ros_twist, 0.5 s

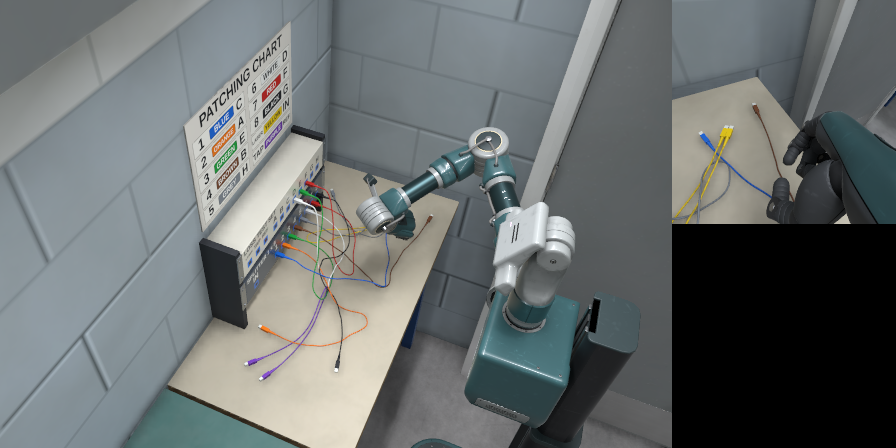R 418 -374 128, 32 -34 -88, -78 -63 -4, 6, tips 17 32 107, 18 62 108, 6 44 74, -10 40 66, -22 39 59. Base. Camera 145 774 1345, 25 -65 -72, -92 -39 4

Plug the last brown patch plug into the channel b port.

twist: {linear: {x: -0.082, y: -0.187, z: -0.082}, angular: {x: -0.13, y: 0.09, z: -0.82}}
gripper: {position: 0.007}
thumb: {thumb_x: 0.000, thumb_y: 0.000, thumb_z: 0.000}
index: {index_x: 0.000, index_y: 0.000, index_z: 0.000}
middle: {middle_x: 0.000, middle_y: 0.000, middle_z: 0.000}
ring: {ring_x: 0.000, ring_y: 0.000, ring_z: 0.000}
little: {little_x: 0.000, little_y: 0.000, little_z: 0.000}
cmd_vel: {linear: {x: 0.000, y: 0.000}, angular: {z: 0.000}}
